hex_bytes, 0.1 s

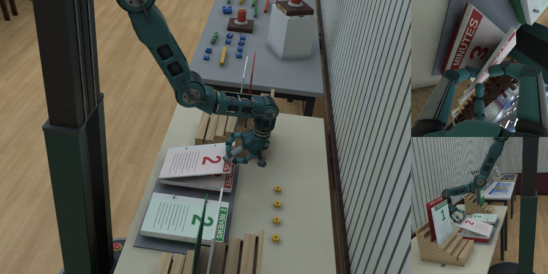R 140 1051 1393, -67 74 11, -73 -68 11, 22, tips 0 -4 147, 23 13 136, -23 13 137. Base. Camera 1900, 3 57 82, 100 -6 0

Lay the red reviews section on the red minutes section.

7FE7CC8288257FD7FCD71800800800800800800800800800800800800
